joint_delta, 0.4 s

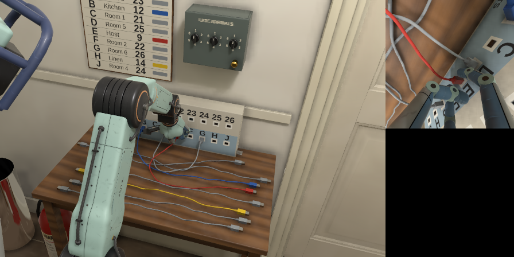R joints 1 15 98 -1 25 0, 602 -10 63, 48 -1 -88, 88 0 48, 34, tips 0 26 111, 22 12 147, -22 13 147. Torso joints 83. Base. Camera -409 -289 843, 80 17 -57, 24 -97 6

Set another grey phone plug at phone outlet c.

R484440545570520374499t500500500i500501500m500500500 B500500500
